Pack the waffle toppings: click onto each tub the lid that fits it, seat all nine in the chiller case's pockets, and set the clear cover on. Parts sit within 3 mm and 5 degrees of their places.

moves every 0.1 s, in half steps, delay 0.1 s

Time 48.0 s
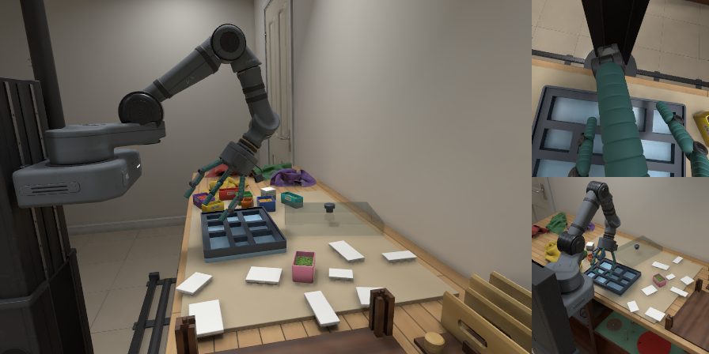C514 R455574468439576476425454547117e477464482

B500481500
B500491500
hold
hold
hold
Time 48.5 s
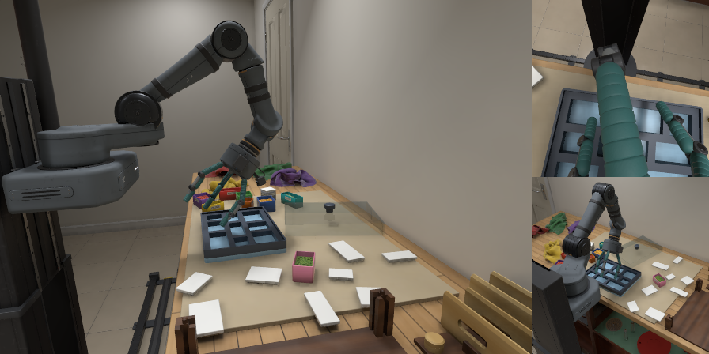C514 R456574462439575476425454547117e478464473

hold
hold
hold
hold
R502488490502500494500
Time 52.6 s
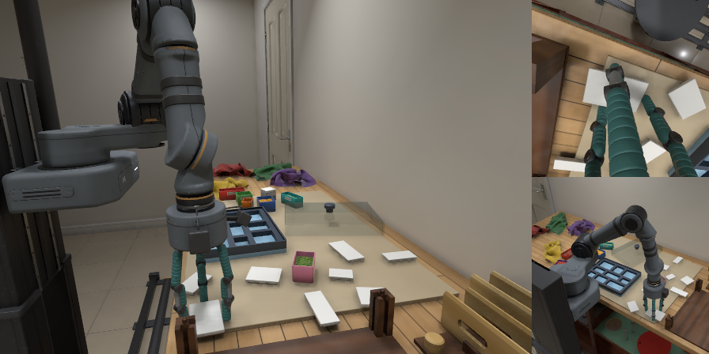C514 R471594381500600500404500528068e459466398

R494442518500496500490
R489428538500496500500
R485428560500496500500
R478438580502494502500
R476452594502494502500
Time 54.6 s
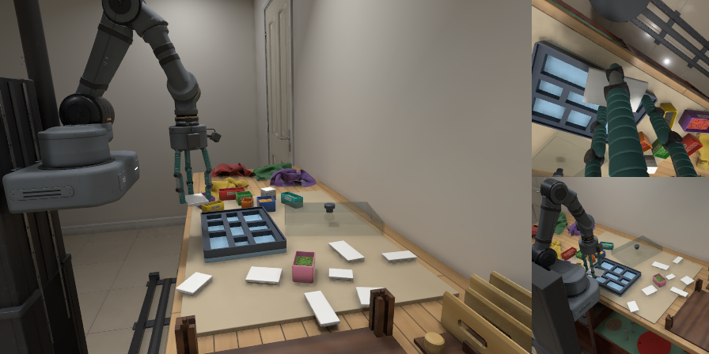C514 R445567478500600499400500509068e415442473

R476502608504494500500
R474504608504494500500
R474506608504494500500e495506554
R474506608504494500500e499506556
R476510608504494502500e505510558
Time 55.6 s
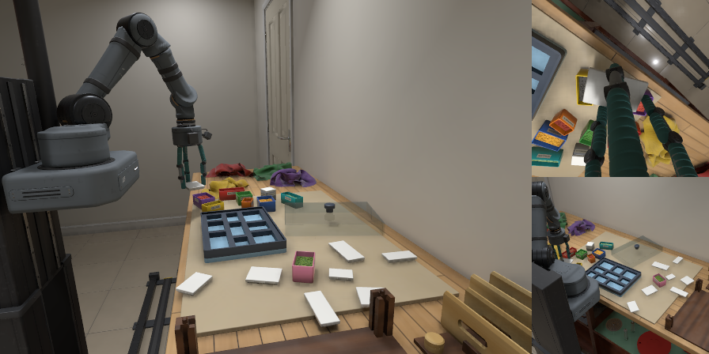C514 R430573535500600499400500498068e410452506

R491538556
R495530526
R500518508502498500500
R504508502
hold
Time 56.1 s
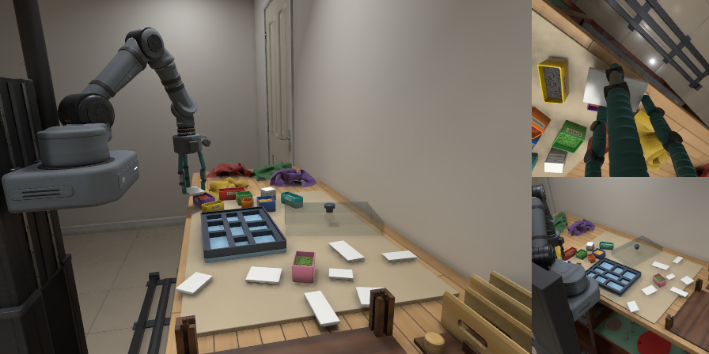C514 R429580543500600500400500496068e411458513

hold
hold
hold
R510500510
R520500520500502500500
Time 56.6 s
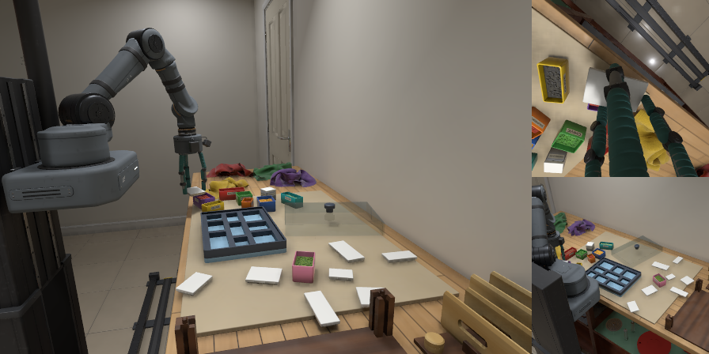C514 R430580544500600501400500496068e411458513

R529502529
R533506533
R526516523
R514522512
R504518506
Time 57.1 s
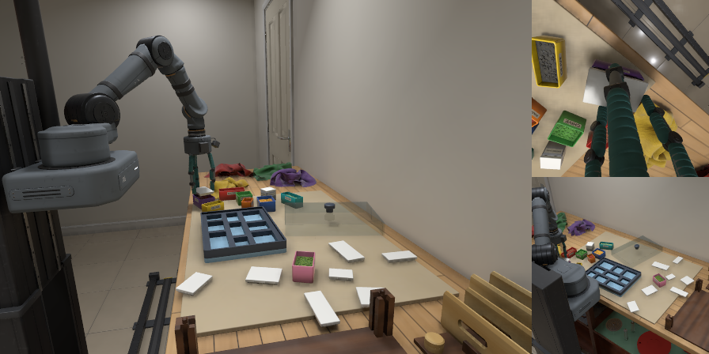C514 R436583550500600500400500497068e417463518

R500514502
R500512500
R500510500
hold
R500502500
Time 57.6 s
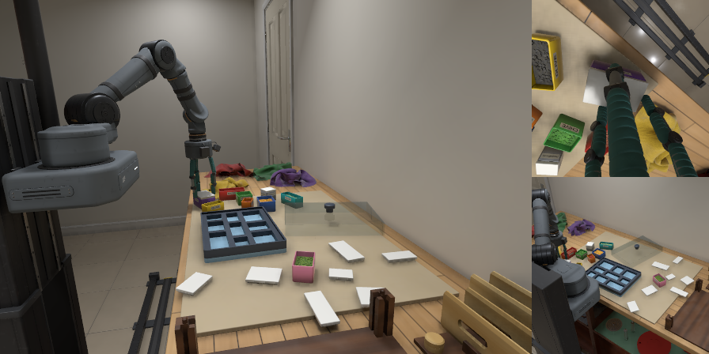C514 R436586550500600500400500497068e417465519

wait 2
R500510500
R500516500
R500524500
R500530500
hold
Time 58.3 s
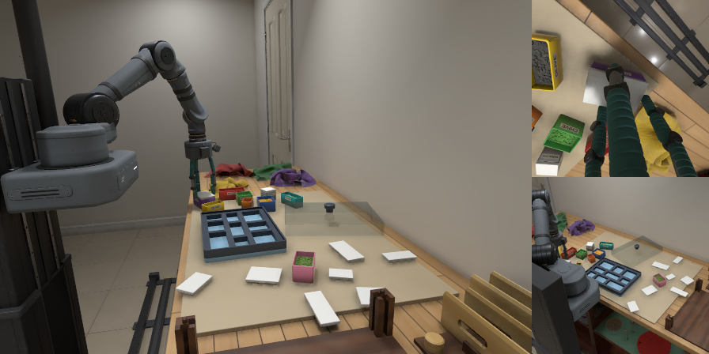C514 R436586550500600500400500497068e417466519

hold
R500516500
R500504500500500502510
R500500500
R500498498
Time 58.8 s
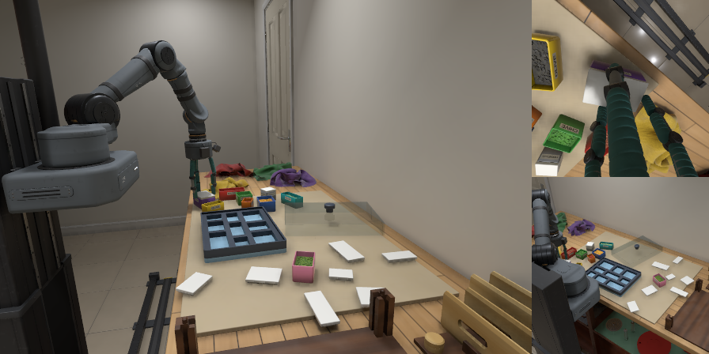C514 R436586550500600500400500497074e417466519

R498496498
hold
hold
hold
hold
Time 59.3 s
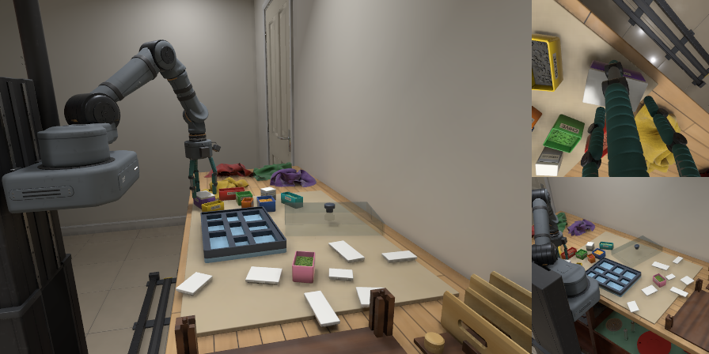C514 R436586550500600500400500497078e417465519

hold
R502484498
R504468492500498500500
R515458466500492500500
R527458437500488500500
R538464417500486500500
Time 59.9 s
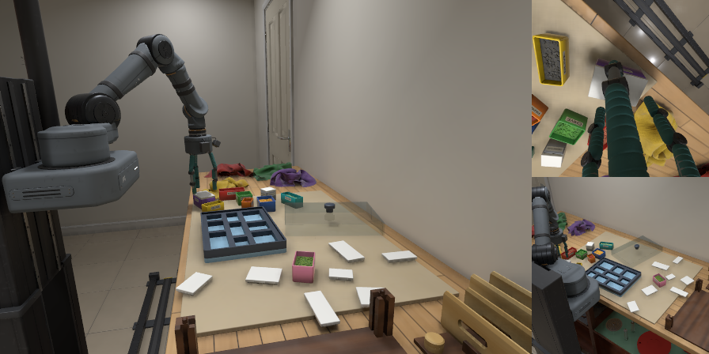C514 R438580547500600501400500494078e417460515

R542474407498484500500
R542484401498484500500
R542488401498484500500
R544492401498484500500
R544494401496484500500
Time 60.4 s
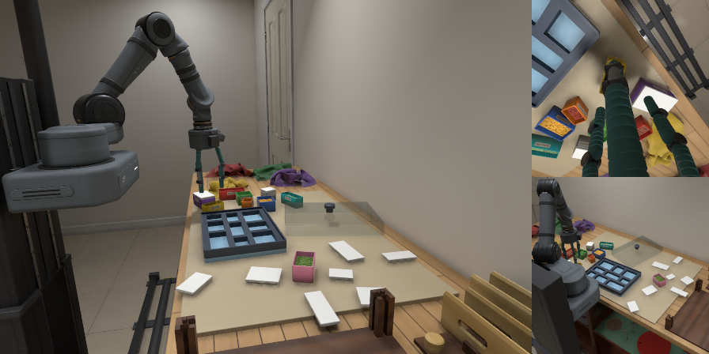C514 R450573519500600502403501478078e426449496

R544496399496484500500
R544496399498482500500
R544498399498484500500e535494445
R544498401498484500500
R542500401498484500500
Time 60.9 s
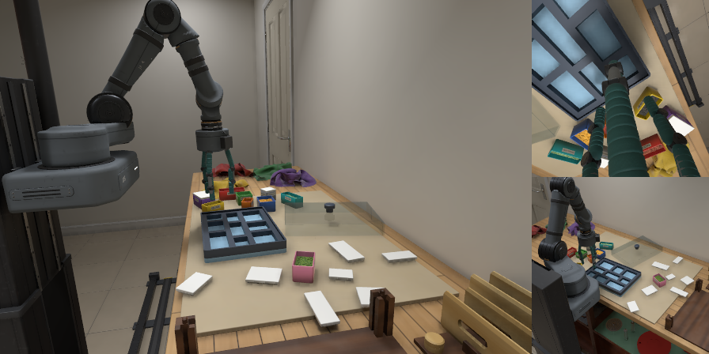C514 R461572495500600501407501464078e434446483

R544500401498484500503
R544502401498484500500
R544502399498482500500
R542504401498482500500
R544506401498484500500
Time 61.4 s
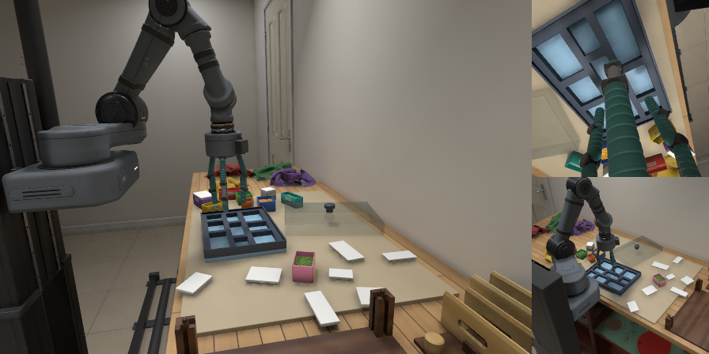C514 R473572468500600501414501450081e446445467

R544508401498484500500
R544510399498484500500
R544512401498484500500
R542514403498484500500
R542520403498484498500
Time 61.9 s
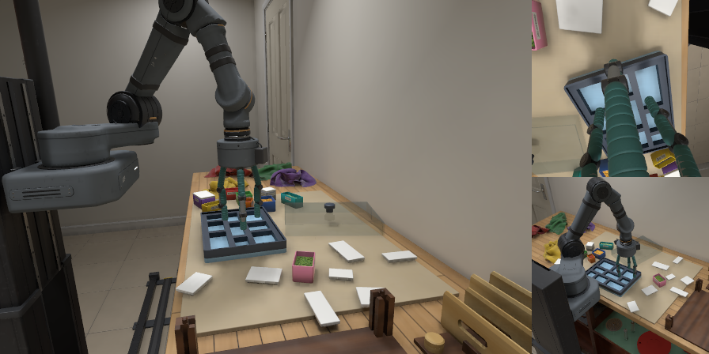C514 R486575438499600501423500436081e461449444

R540528405498484498500
R536540415498484500500
R531548429498486500500
R521544456498490498500
R510534482498494498500
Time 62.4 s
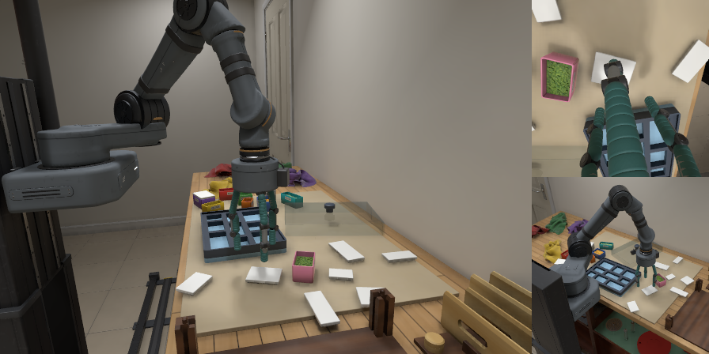C514 R496585415499600501433500425081e472459427

R502520496
R500508500500498498500
Re492504504
hold
hold
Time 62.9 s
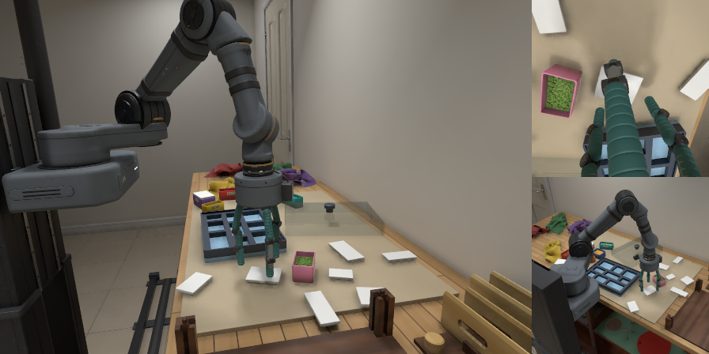C514 R496589414500600501435501424081e473462426

hold
R502512502
R504524502
R504528502
R502526502498502500479
